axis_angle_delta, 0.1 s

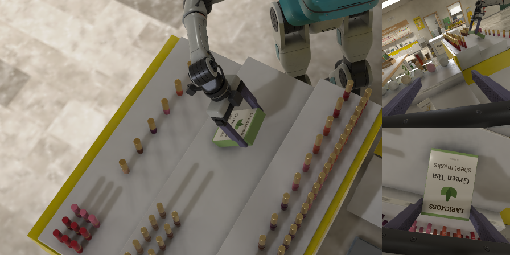R 537 -464 104, 33 42 -85, -79 62 -1, 108. L 332 328 207, 62 -73 -27, -78 -57 -25, 128. Camera 1257 -697 1675, -44 4 -90, 23 97 -7

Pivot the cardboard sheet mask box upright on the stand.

right position: 0.1 -1.5 1.0; rotation: 0.69 -0.61 -0.38 9.2; gripper: 10.2
left position: 0.0 0.0 0.0
